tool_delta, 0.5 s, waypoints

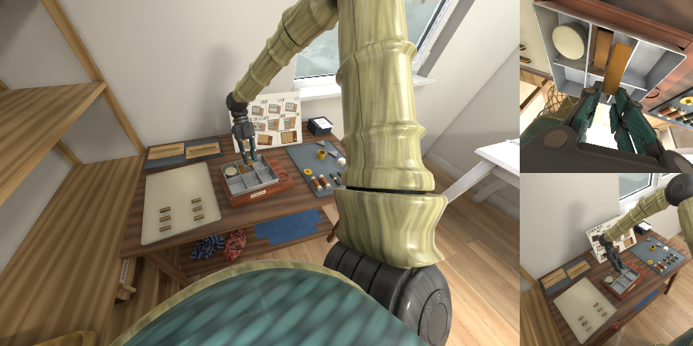R -44 497 577, 20 86 -46, 91 0 41, 23. Head -33 46. Camera 651, 0 72 70, 100 0 0

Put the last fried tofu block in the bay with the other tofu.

R524500533499500500498 E501500
